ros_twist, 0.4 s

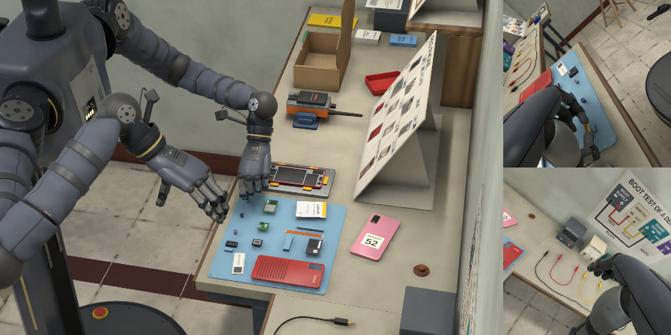R 429 -281 366, 0 0 -100, 100 0 0, 96, tips 15 -12 123, 21 106 124, 4 106 125, -13 107 122, -28 104 102. L 412 172 21, 0 0 -100, 1 100 0, 5, tips 18 -32 106, 18 -60 108, 7 -44 65, -10 -41 58, -22 -41 53. Base. Camera 841 -1369 1339, -21 76 -61, 97 23 -4

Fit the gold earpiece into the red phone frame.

right_twist: {linear: {x: 0.000, y: 0.000, z: 0.000}, angular: {x: 0.00, y: 0.00, z: 0.00}}
right_gripper: {position: 0.096}
right_thumb: {thumb_x: 0.000, thumb_y: 0.000, thumb_z: 0.000}
right_index: {index_x: 0.000, index_y: 0.000, index_z: 0.000}
right_middle: {middle_x: 0.000, middle_y: 0.000, middle_z: 0.000}
right_ring: {ring_x: 0.000, ring_y: 0.000, ring_z: 0.000}
right_little: {little_x: 0.000, little_y: 0.000, little_z: 0.000}
left_twist: {linear: {x: 0.155, y: 0.095, z: 0.032}, angular: {x: -0.01, y: 0.01, z: 0.02}}
left_gripper: {position: 0.000}
left_thumb: {thumb_x: 0.000, thumb_y: 0.000, thumb_z: 0.000}
left_index: {index_x: 0.000, index_y: 0.000, index_z: 0.000}
left_middle: {middle_x: 0.000, middle_y: 0.000, middle_z: 0.000}
left_ring: {ring_x: 0.000, ring_y: 0.000, ring_z: 0.000}
left_little: {little_x: 0.000, little_y: 0.000, little_z: 0.000}
cmd_vel: {linear: {x: 0.000, y: 0.000}, angular: {z: 0.000}}
